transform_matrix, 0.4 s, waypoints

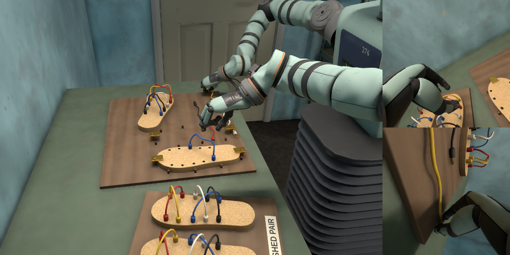R 444 -424 15, 5 -65 -76, 100 7 0, 4, tips 12 26 106, 14 47 106, 5 37 55. L 528 135 207, 25 -19 -95, -95 -25 -20, 15, tips 12 -20 104, 13 -59 105, 5 -37 62. Base. Camera 650 759 632, -10 -82 -56, -99 12 0
right matrix: -0.054 0.997 0.047 0.444 0.760 0.072 -0.645 -0.424 -0.647 0.001 -0.762 0.015; gripper: 0.004; thumb: 0.012 0.026 0.106; index: 0.014 0.047 0.106; middle: 0.005 0.037 0.055
left matrix: 0.198 -0.948 0.249 0.528 -0.950 -0.248 -0.188 0.135 0.240 -0.199 -0.950 0.207; gripper: 0.015; thumb: 0.012 -0.020 0.104; index: 0.013 -0.059 0.105; middle: 0.005 -0.037 0.062
base: 0.000 0.000 0.000

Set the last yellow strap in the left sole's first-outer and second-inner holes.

right matrix: -0.055 0.997 0.047 0.444 0.761 0.072 -0.645 -0.424 -0.646 0.000 -0.763 0.015; gripper: 0.016; thumb: 0.013 0.019 0.104; index: 0.013 0.062 0.105; middle: 0.005 0.037 0.059
left matrix: 0.198 -0.948 0.249 0.528 -0.950 -0.248 -0.189 0.135 0.241 -0.200 -0.950 0.207
